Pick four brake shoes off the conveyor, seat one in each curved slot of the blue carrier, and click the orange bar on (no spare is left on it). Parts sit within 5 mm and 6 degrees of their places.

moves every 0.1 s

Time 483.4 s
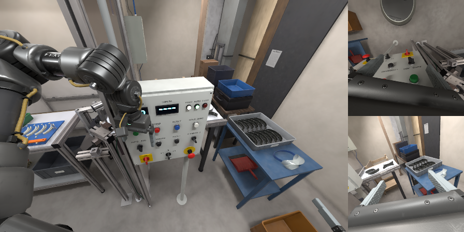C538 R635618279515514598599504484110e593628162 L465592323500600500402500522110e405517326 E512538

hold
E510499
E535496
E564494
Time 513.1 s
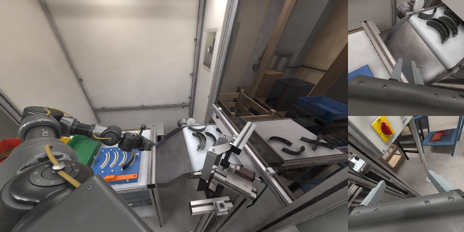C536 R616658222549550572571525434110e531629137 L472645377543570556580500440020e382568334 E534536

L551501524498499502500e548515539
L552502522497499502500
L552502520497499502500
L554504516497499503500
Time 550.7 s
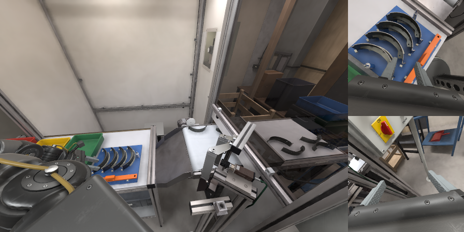C536 R616658222549550572571525434110e531629136 L396650340552580529551499414046e357542281 E534536

L521497486502518496500
L521497486501517496500
L521497485501517496500e502500510
L520497486502517496500e502500510
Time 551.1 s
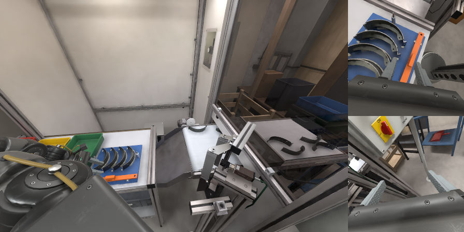C536 R616658222548550572571525434110e531629137 L404649334562577517528499404046e357541285 E534536

L517497488502515497500e502500509
L513498490501512498500e502500509
L508499494
hold
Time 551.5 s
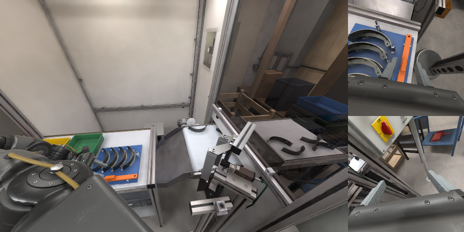C536 R616658222549550572571525434110e531629136 L410648330566575508511500401046e358541288 E534536

L500500500500500500500
hold
hold
L504513500500500500490
L507526501
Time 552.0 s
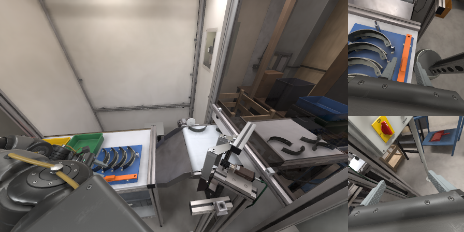C536 R616658222548550572571525434110e531629137 L410649330566575508511500401046e358542290 E534536

L508531501500501500500
L506528501
L505525501500500500500
L504522500
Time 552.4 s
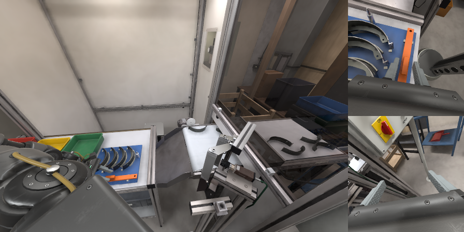C536 R616658221548550572571525434110e531629136 L413661330567574507510500401036e360550298 E534536

L502513500
hold
hold
L500500499500500500464
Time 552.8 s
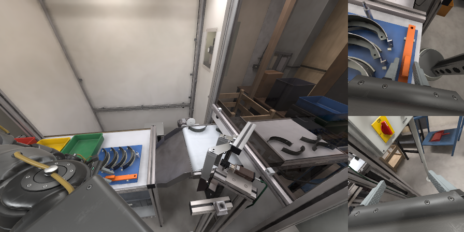C536 R616658222548550572571525434110e531629136 L414665331567574507511500401036e361552301 E534536

hold
hold
hold
hold
hold
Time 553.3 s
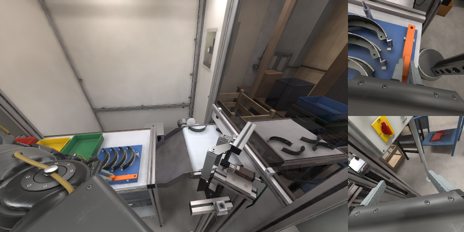C536 R616658222548550572571525434110e531629136 L414665330567574507510500401015e361552301 E534536

L500482500
L500465502
L499456510
L499458520
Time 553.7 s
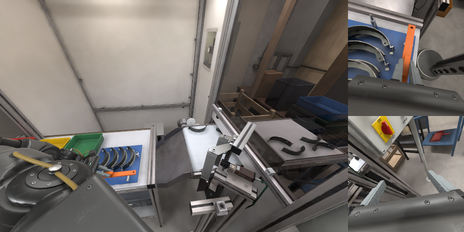C536 R616658222549550572571525434110e531629137 L413654332566575507511500401015e359545294 E534536

L497473536
L496490550
L495499557
L494502555
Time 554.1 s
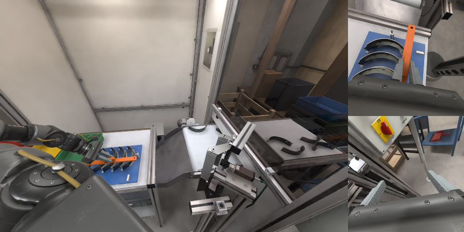C536 R616658222548550572571525434110e531629136 L412647350567574507510500401015e361545300 E534536

L495505543
L498508530
L499506515
L500503506
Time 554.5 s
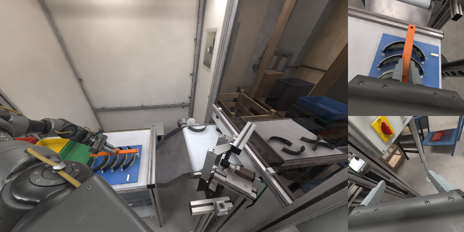C536 R616658222548550572571525434110e531629136 L410649363567574507510500401015e365551310 E534536

hold
hold
L500499499
hold
hold
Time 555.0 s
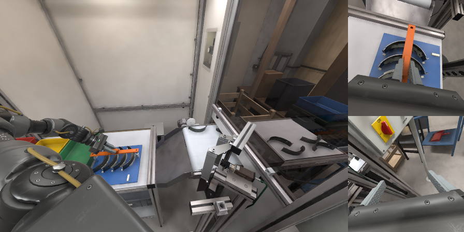C536 R616658222548550572571525434110e531629136 L410650364567574507510500401015e365551310 E534536

L500499499
L500499499
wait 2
L500507500
L500513500
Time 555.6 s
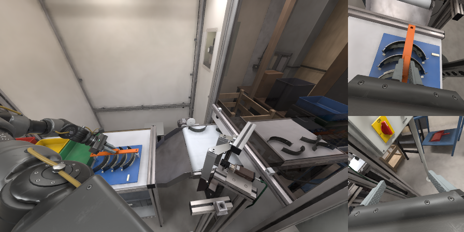C536 R616658222549550572571525434110e531629136 L410650364567574507510500401015e365551310 E534536

L500514500
L500511500
L500509499
L501508499
